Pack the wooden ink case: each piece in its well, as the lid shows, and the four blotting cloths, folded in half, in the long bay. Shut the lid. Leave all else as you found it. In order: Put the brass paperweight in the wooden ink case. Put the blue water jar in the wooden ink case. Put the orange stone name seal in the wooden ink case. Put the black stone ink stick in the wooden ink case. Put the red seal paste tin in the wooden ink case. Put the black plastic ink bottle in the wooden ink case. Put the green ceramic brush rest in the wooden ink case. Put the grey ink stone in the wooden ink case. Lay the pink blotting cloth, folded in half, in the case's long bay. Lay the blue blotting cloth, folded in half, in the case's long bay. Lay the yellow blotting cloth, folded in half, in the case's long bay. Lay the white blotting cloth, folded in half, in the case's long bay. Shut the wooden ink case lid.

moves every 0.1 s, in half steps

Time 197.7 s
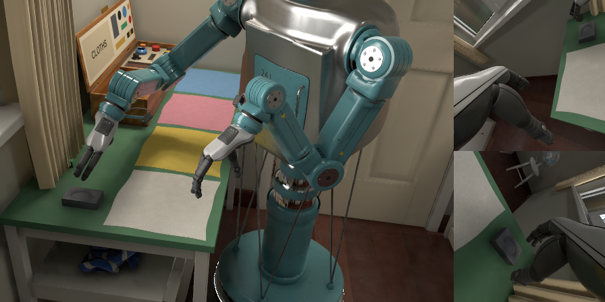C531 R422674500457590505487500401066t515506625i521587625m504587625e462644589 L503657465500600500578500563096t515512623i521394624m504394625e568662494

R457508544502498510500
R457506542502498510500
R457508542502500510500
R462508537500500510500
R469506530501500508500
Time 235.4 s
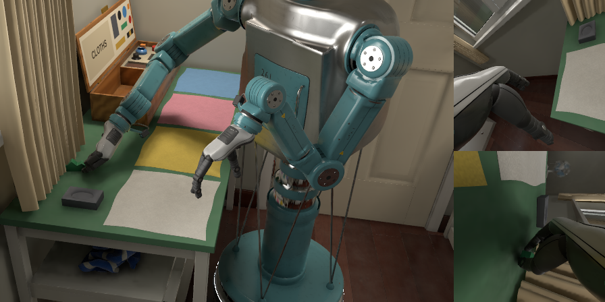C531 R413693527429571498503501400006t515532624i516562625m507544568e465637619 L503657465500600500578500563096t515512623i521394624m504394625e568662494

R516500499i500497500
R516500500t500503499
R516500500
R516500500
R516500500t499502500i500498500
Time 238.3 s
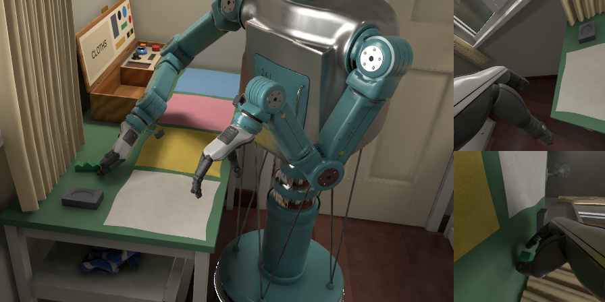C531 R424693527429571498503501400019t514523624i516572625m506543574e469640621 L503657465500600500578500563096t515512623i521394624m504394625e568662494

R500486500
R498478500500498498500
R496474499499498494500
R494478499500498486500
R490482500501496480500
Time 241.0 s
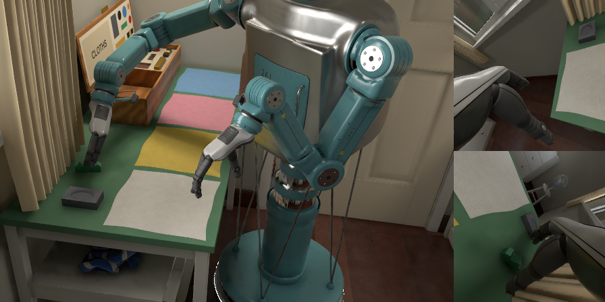C531 R419681527469595496512500401096t515489623i520605625m504598626e453622618 L503657465500600500578500563096t515512623i521394624m504394625e568662494

Rm500510499
hold
hold
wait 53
R500502500t500505501i500501500m500498500
R498504500t500511501i500495500m500492500
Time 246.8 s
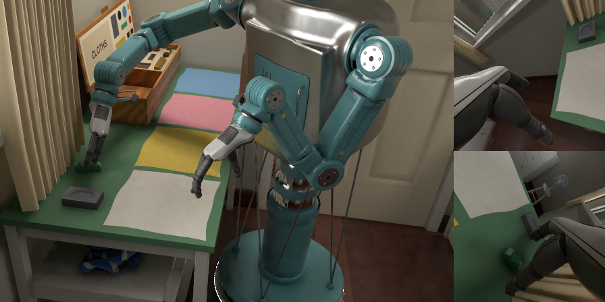C531 R419682527469595496512500401096t515489623i521602625m504606625e453622618 L503657465500600500578500563096t515512623i521394624m504394625e568662494

R498508500t500515501i500490500m500487500
R498508500t500513500i500489500m500487500
R496510499t500511500i500490500m500487501
R496512499t500512500i500489500m500488500
R496512499500502500500t500514500i500489500m500488500
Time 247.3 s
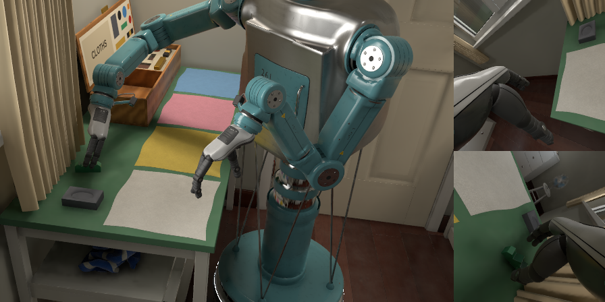C531 R418684527469595496512500401064t516508624i521587626m504587626e453623617 L503657465500600500578500563096t515512623i521394624m504394625e568662494

R496512499t500513500i500489500m500488500
R496512499t500510500i500489500m500488500
R496512499t500500499i500498500m500499500
R496512499t500510498i500492499m500496499
R496512501t500501500i500495500m500496500
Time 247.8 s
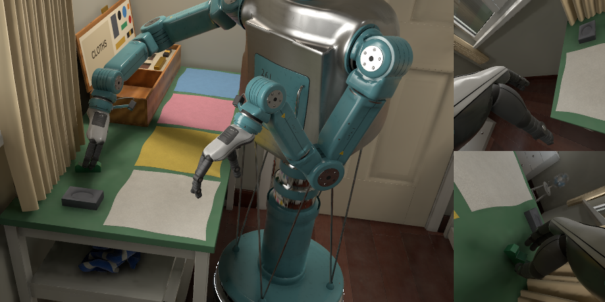C531 R417687526469595496511500401040t516521624i521575626m504576625e454624616 L503657465500600500578500563096t515512623i521394624m504394625e568662494

R496514501t500502501m500495500
R496512499502500500500t500502500i500497500m500499500
R498510500t501515497i500490498m500496499
R498508500t499500500i500501500m500499500
R498506500i500502500
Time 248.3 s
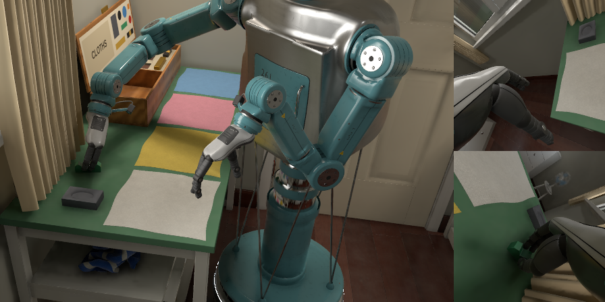C531 R416690527469595497511501401020t516531623i521565625m504569625e454625615 L503657465500600500578500563096t515512623i521394624m504394625e568662494

R498504500t499491502
Ri500502500
Rt500499500
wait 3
Rt500505500i500496500m500495500
hold
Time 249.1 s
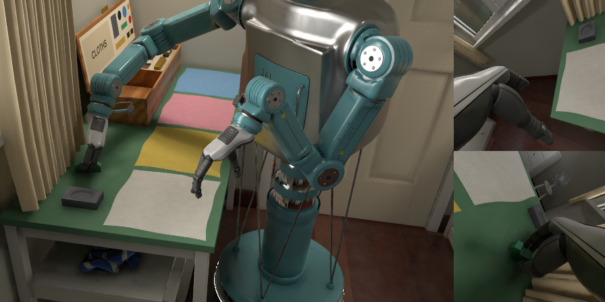C531 R416690527469595497511500401028t515525624i521569625m504568625e454626615 L503657465500600500578500563096t515512623i521394624m504394625e568662494

Rt500505500i500496500
Rt500504500i500496500m500495500
Rt500504500i500496500m500495500
Rt500504500i500496500m500495500
Rt500504500i500495500m500495500
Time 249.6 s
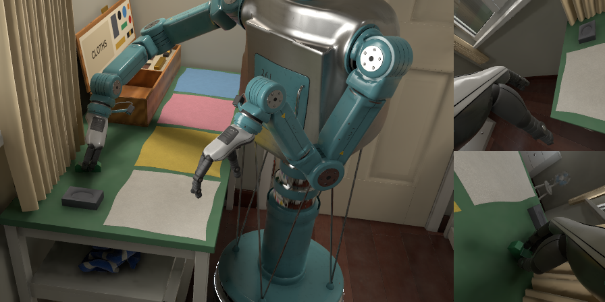C531 R416690527469595497511500401016t515531625i521563625m504562626e454626615 L503657465500600500578500563096t515512623i521394624m504394625e568662494

Rt500499500i500495500m500501500
Rt500501500i500499500m500499500
Rt501508498i500497499m500497499
Rt502516495i500493497m500494498
Rt502520493i499489496m500493497
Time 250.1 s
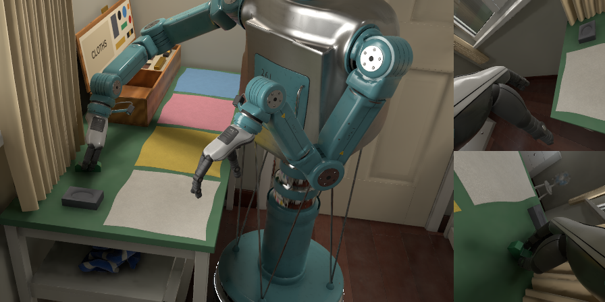C531 R416690527469595497511501401014t515532624i521561625m504561626e454626615 L503657465500600500578500563096t515512623i521394624m504394625e568662494

hold
Ri499489496m500492497
hold
hold
R502490498
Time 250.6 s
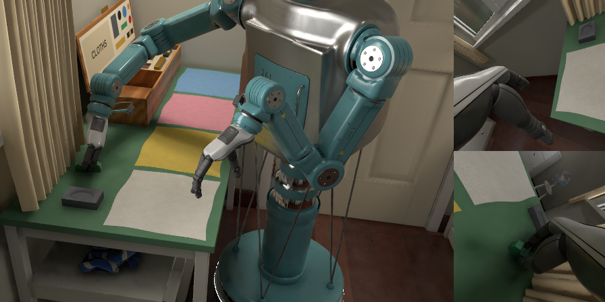C531 R416690527469595497511501401012t515533624i521561625m503560626e454626615 L503657465500600500578500563096t515512623i521394624m504394625e568662494

R506476499
R510460500
R514448502500502500500
R517438509
R520434517500506500500
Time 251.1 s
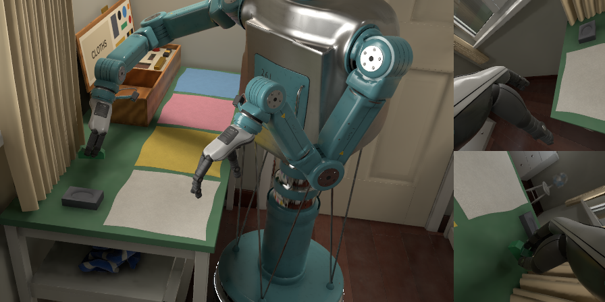C531 R419678528469595497510500400012t515533624i521561625m503560626e453621618 L503657465500600500578500563096t515512623i521394624m504394625e568662494

R521440534500512498500
R523448548500518498500
R524452556500522500500
R525454561500522500500
R525454561498522498500
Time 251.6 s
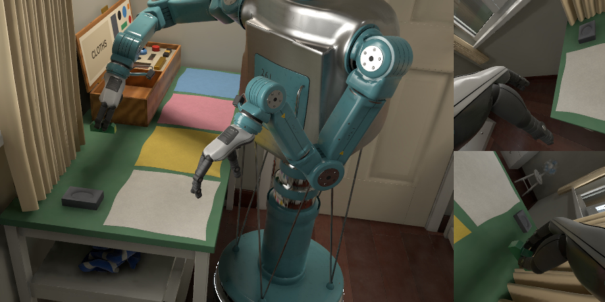C531 R425666540469595502494500400012t515533624i521561625m503560626e456610632 L503657465500600500578500563096t515512623i521394624m504394625e568662494

R523454562498522498500t500518494
R522460564500522500500
R520466566502522500500
R517474570500522500500
R513482573500524498500
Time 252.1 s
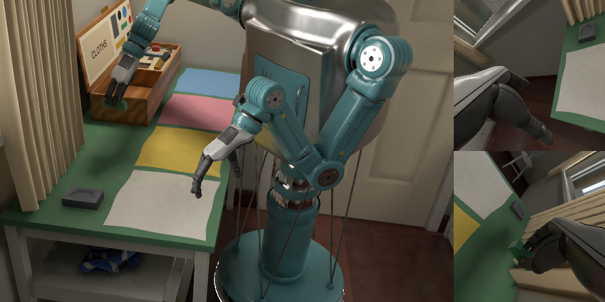C531 R430655559470595508472499404012t515533624i521561625m503560626e464589645 L503657465500600500578500563096t515512623i521394624m504394625e568662494

R510490577500524498500e544420527
R508496578500524500500
R508498580500524500500
R507498582500526498500
R508498580502526498500
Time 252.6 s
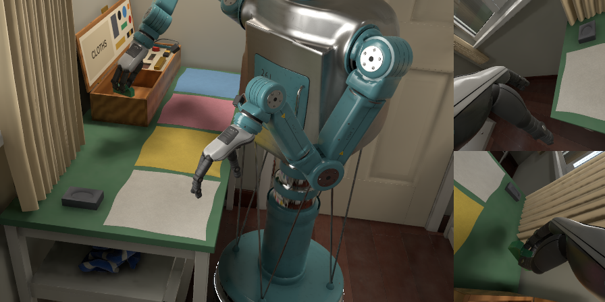C531 R432654581474595515451500413012t515533624i521561625m503560626e477570651 L503657465500600500578500563096t515512623i521394624m504394625e568662494

R508498580502524500500
R508498580500524500500
R508498580500526500500
R508498580502526500500
R506498580502524500500
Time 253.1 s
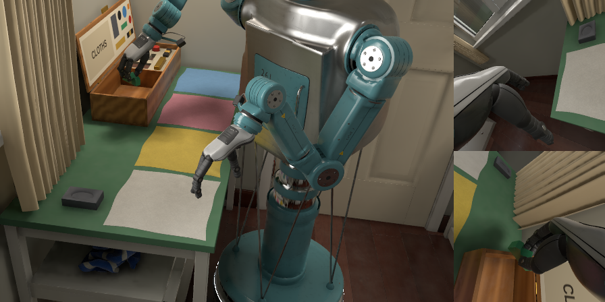C531 R434654600477595520434500425012t515533624i521561625m503560626e492561656 L503657465500600500578500563096t515512623i521394624m504394625e568662494

R505498582500524500500
R508498580500526498500
R508498580502526498500
R506498580502524500500
R505498582500524500500
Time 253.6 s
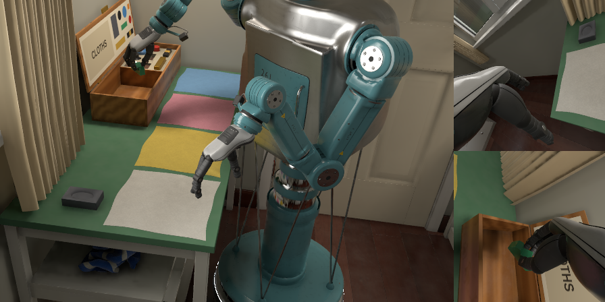C531 R436653623483595525418500443012t515533624i521561625m503560626e505557657 L503657465500600500578500563096t515512623i521394624m504394625e568662494

R507498582500526500500
R508498580500526500500
R506498580502524500500
R506498580502524500500
R506498580500526500500
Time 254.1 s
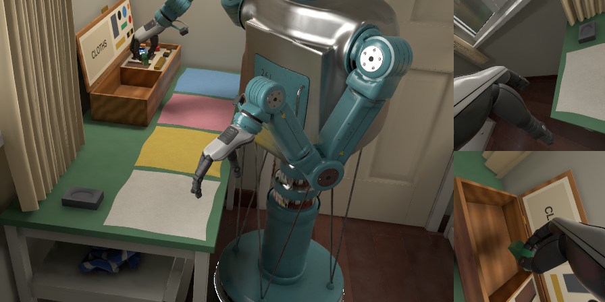C531 R438653645489595529407500463012t515533624i521561625m503560626e513555657 L503657465500600500578500563096t515512623i521394624m504394625e568662494

R507498582500526500500
R505498582500524500500
R503500582502522500500
R501502581502522500500
R499504581500520500500
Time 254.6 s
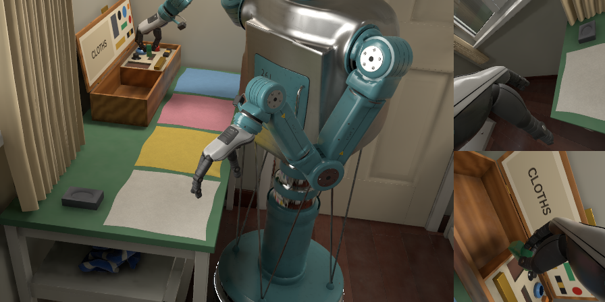C531 R439653665495595530402500482012t515533624i521561625m503560626e515555657 L503657465500600500578500563096t515512623i521394624m504394625e568662494

R498504581500518500500
R496504580500518500500
R496504580502518500500t500517494m501492496
R496506580502518498500
R496506580500518500500
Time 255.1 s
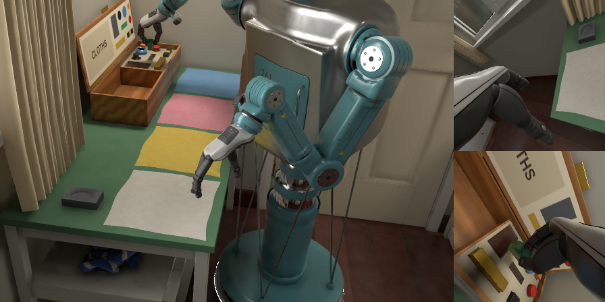C531 R438654686500595531400500499012t515533624i521561625m504560625e509556657 L503657465500600500578500563096t515512623i521394624m504394625e568662494

R496506580500518500500
R496508576502518500500
R496524562502514500500
R497538544502510500500
R498548524
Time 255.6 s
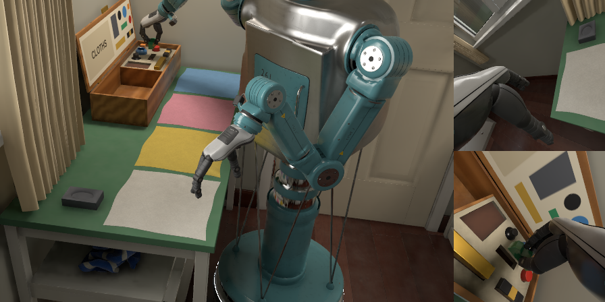C531 R437661704504595530401500513012t514533624i521560625m504560625e500562658 L503657465500600500578500563096t515512623i521394624m504394625e568662494

R501548508
R500538500
R500524498
R498510498500500500500
hold
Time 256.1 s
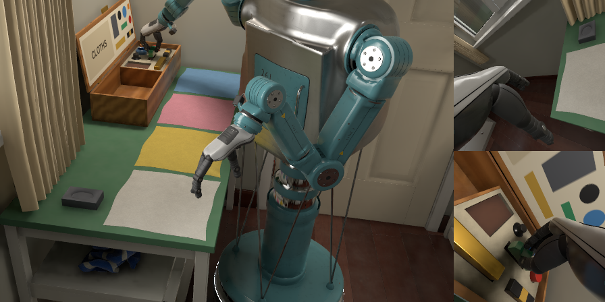C531 R437668704504595531401500513012t514533624i521560625m504560625e501570661 L503657465500600500578500563096t515512623i521394624m504394625e568662494

R500500500
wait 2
R498502500
R496504499500498500500
R496508501
R498508502
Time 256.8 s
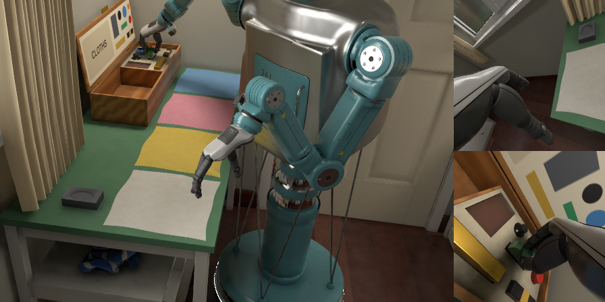C531 R436669704504595531401500512012t514533624i521560625m504560625e501571661 L503657465500600500578500563096t515512623i521394624m504394625e568662494

R498510500
R500510500
R500512500
R500512500
R500500500
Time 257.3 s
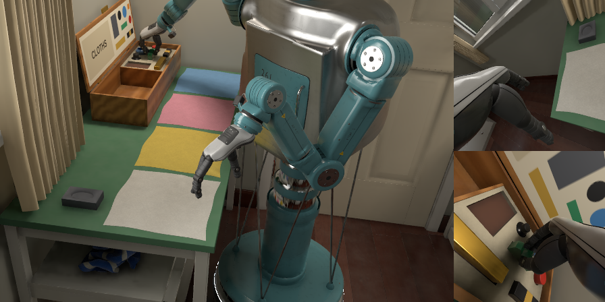C531 R436671705504595531401500512012t514533624i521560625m504561625e501574662 L504657465500600500578500563096t515512623i521394624m504394625e568662494

hold
hold
hold
hold
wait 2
Rt502517495
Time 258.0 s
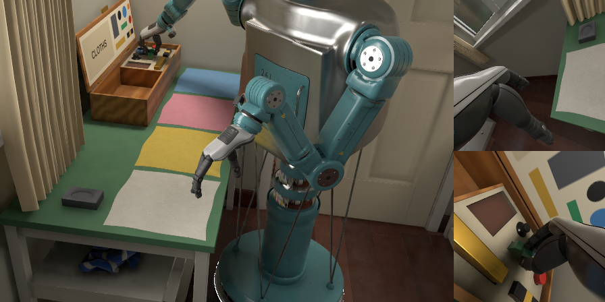C531 R436671705504595531401500512012t514533624i521560625m504561625e500574662 L503657465500600500578500563096t515512623i521394624m504394625e568662494

R498500500
R498504500
R500506500
R500506500
R500506500
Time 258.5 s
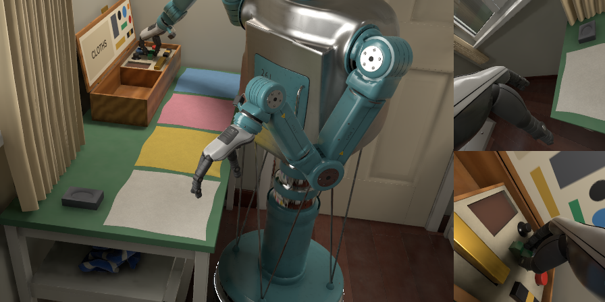C531 R436672705504595531401500512013t514533624i521560625m504561625e500574662 L503657465500600500578500563096t515512623i521394624m504394625e568662494

R500508500
R500508500
R500500500
hold
hold
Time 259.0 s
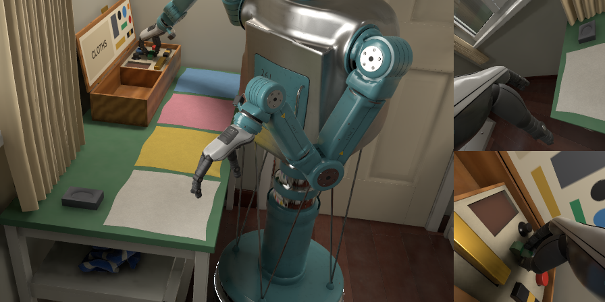C531 R436673705504595531401500512013t514532624i521560625m504560625e500575662 L503657465500600500578500563096t515512623i521394624m504394625e568662494

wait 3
Rt502514496i500492498m500494498
Rt501505499i500497499m500498499
Rt500499500i500501500m500501500
Rt500499500
Rt500499500i500502500m500502500
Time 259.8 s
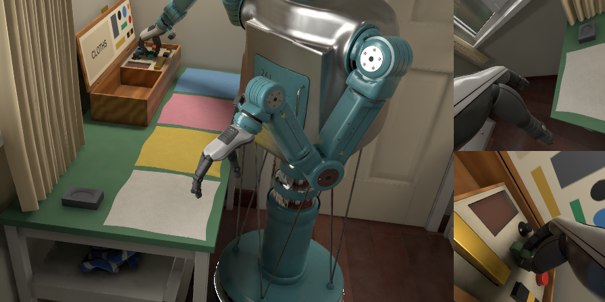C531 R436673705504595531401500512016t514530625i521561625m504562625e500575662 L503657465500600500578500563096t515512623i521394624m504394625e568662494

Rt500498500i500503500m500503500
Rt500496499i500506500m500505500
Ri500507500
Rt501498500i500507501
Ri500505501
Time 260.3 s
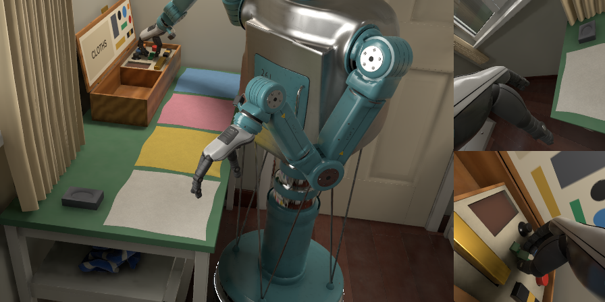C531 R436673704504595531401500512025t514527624i521567625m504566625e500575662 L503657465500600500578500563096t515512623i521394624m504394625e568662494

R502500500
hold
Ri501502500
hold
Ri501501500
R498494498
R499486496i500500501
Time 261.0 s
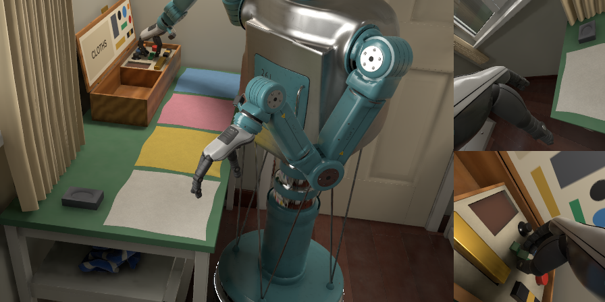C531 R436672704504595531401500512027t515526625i522570625m504567625e501574662 L503657465500600500578500563096t515512623i521394624m504394625e568662494

R501474496i500498500
R501464494i499496500
R501462494
R501466494
R501474494
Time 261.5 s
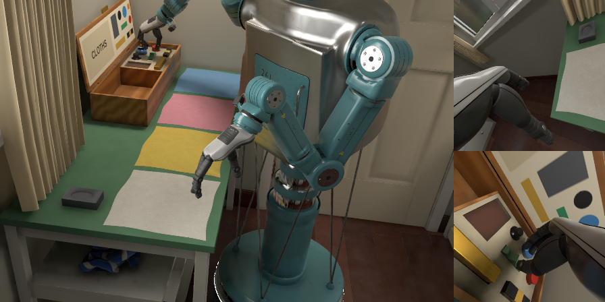C531 R436664703504595531401500512025t515526625i521567626m504567625e501566660 L503657465500600500578500563096t515512623i521394624m504394625e568662494

R501482496
hold
R500498500
hold
hold
R502498490500498500500t500495500i500505500m500505500
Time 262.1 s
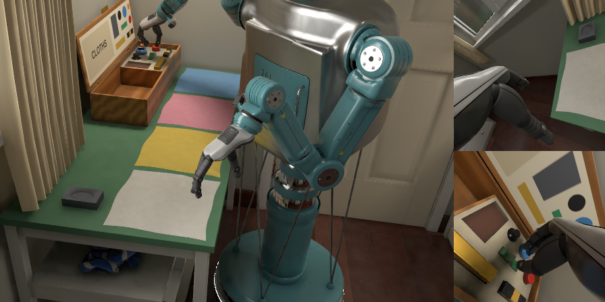C531 R436661702504595531401500512025t515526625i521567626m504567625e501564659 L503657465500600500578500563096t515512623i521394624m504394625e568662494

R503494478498494500500t500490500i500511500m500511500
R504488462498490500500t500485500i500516500m500515500
R504484448498486500500t500482500i500518500m500517500
R504480434498484502500t500482500i500517500m500517500
R505478428498480502500
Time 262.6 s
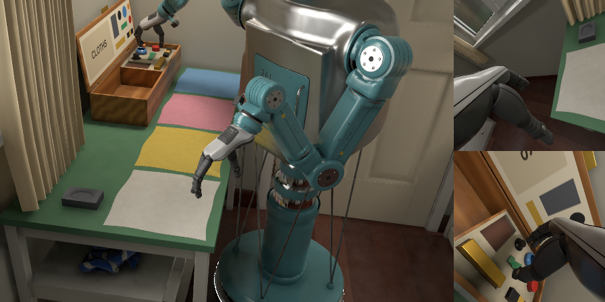C531 R437658691501595530400500502065t515507625i521588626m504587626e506560658 L503657465500600500578500563096t515512623i521394624m504394625e568662494

R508476424498480500500
R506478422498480500500
R506478422496480499500
R504482422496478499500
R502486421496478499500
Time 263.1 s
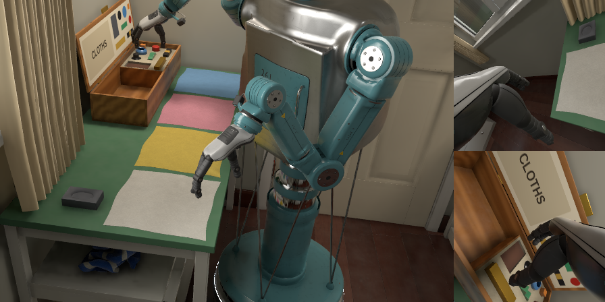C531 R439652671495596528401500483078t515500625i521593626m504593626e513553656 L503657465500600500578500563096t515512623i521394624m504394625e568662494

R501490419498480500500
R498496421498480500500
R496500420498478500500
R495502418496478497500
R495502418498478498500
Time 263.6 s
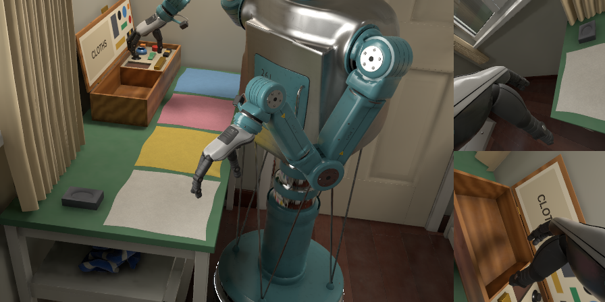C531 R438651652491596525406500467078t515500625i521593626m504593626e513552655 L503657465500600500578500563096t515512623i521394624m504394625e568662494

R495502418498478500500
R495502418498478500500
R497502418498478500500
R496502420498478498500
R495502418498478498500
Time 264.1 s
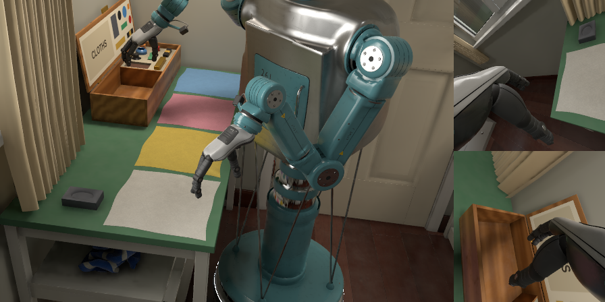C531 R437652628487597522415501447078t515500625i521593626m504593626e507553655 L503657465500600500578500563096t515512623i521394624m504394625e568662494

R495502418498480500500
R495502418498478500500
R494502420498478500500
R494502420498478500500
R494502420498478500500
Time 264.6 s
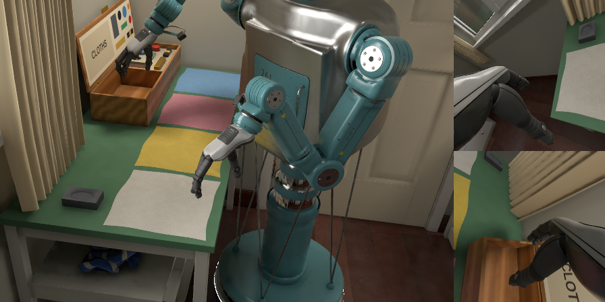C531 R436652606484597518427501431078t515500625i521593626m504593626e496556654 L503657465500600500578500563096t515512623i521394624m504394625e568662494

R497502418498478498500
R497502418498480498500
R495502418496478499500
R494500420496478499500
R494500420498478500500
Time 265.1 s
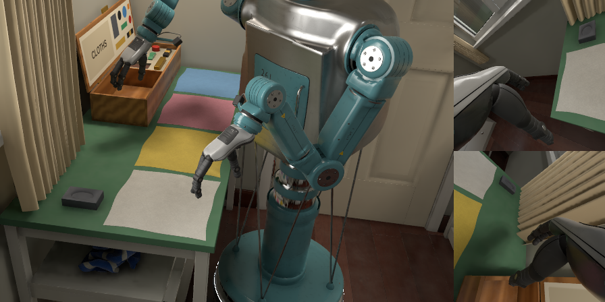C531 R435653587482597514441500419078t515500625i521593626m504593626e481561651 L503657465500600500578500563096t515512623i521394624m504394625e568662494

R495502418498478500500
R494502420498478500500
R492504420498480500500
R492508420498482500500
R490510420498484500500
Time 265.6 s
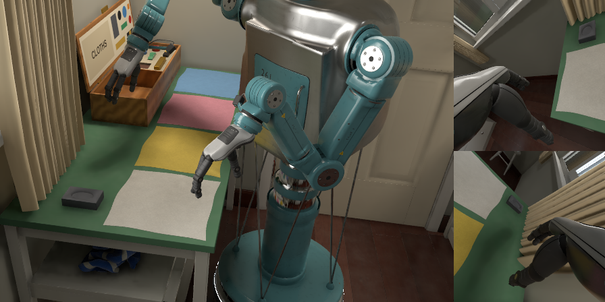C531 R433654563481598509459500409078t515500625i521593626m504593626e467577646 L503657465500600500578500563096t515512623i521394624m504394625e568662494

R490514422498488500500
R490518423498490500500
R488520423500490500500
R488518421500490500500
R490520420500490500500
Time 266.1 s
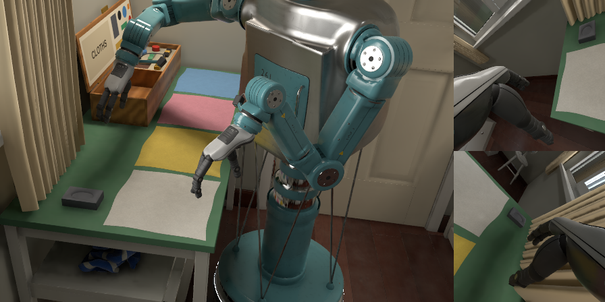C531 R430658543482598506468500405078t515500625i521593626m504593626e459613634 L503657465500600500578500563096t515512623i521394624m504394625e568662494

R490520420500490500500
R490520422498492500500
R488520421498492500500
R490520422500490500500
R490520422500490500500
